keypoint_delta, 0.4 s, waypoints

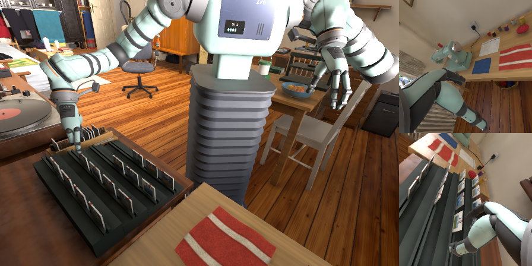R -321 350 473, -4 99 10, 36 10 -93, 40, tips 13 3 104, 13 74 105, 5 36 62. L 312 157 462, 0 100 0, -13 0 99, 81, tips 13 10 103, 18 -89 104, 3 -90 105. Base. Camera 1217, 4 52 85, 100 -7 0

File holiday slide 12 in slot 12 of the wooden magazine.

R508503484489508456531496496t500501500i500500500m500500499 L500500500 B500500500
